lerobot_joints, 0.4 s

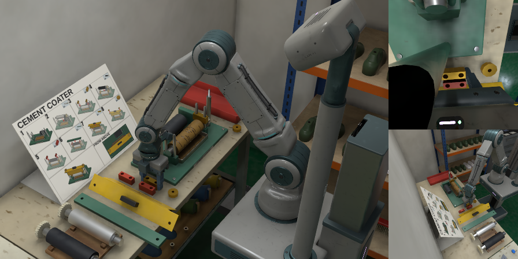R joints -10 33 8 120 -9 27 112, 472 120 18, 0 0 -100, -100 -4 0, 56. Torso joints 484. Base. Camera -352 1030 1208, 46 -64 -62, -81 -59 1
{"j1.pos": -9.6, "j2.pos": 32.6, "j3.pos": 7.8, "j4.pos": 120.5, "j5.pos": -9.1, "j6.pos": 27.5, "j7.pos": 111.9, "grip.pos": 51, "t1.pos": 484.0, "forward.pos": 0.0, "left.pos": 0.0, "turn_left.pos": 0.0}

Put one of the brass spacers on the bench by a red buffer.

{"j1.pos": -9.5, "j2.pos": 32.6, "j3.pos": 7.9, "j4.pos": 120.7, "j5.pos": -9.0, "j6.pos": 26.9, "j7.pos": 111.7, "grip.pos": 62, "t1.pos": 483.9, "forward.pos": -0.1, "left.pos": 0.0, "turn_left.pos": 0.0}
